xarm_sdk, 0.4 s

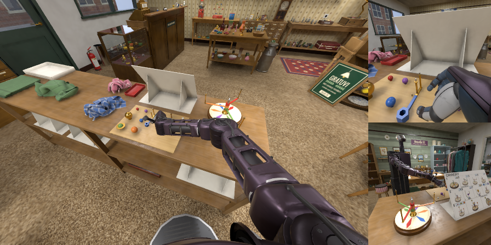R 661 71 77, 44 54 -71, 85 -51 14, 21, tips 13 16 104, 13 63 105, 5 37 62, -8 34 56, -18 33 51. Base. Head -10 47. Camera 130 -15 591, 67 -12 -73, -17 -98 0
arm.set_servo_cartesian([661.4, 71.3, 76.6, 168.6, -43.4, 67.1])
arm.set_gripper_position(221)
arm.move_thumb(12.9, 16.0, 103.9)
arm.move_index(13.0, 62.6, 105.0)
arm.move_middle(5.2, 36.5, 62.4)
arm.move_ring(-8.3, 34.0, 55.7)
arm.move_little(-18.3, 32.7, 50.5)
base.move(0.0, 0.0, 0.0)
head.move(-10.0, 47.0)

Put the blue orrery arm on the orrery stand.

arm.set_servo_cartesian([661.6, 96.9, 46.3, 168.8, -43.4, 68.6])
arm.set_gripper_position(223)
arm.move_thumb(13.0, 15.8, 103.9)
arm.move_middle(4.4, 36.6, 62.1)
arm.move_ring(-8.3, 33.3, 55.2)
arm.move_little(-18.1, 32.7, 50.6)
base.move(0.0, -0.1, 0.0)
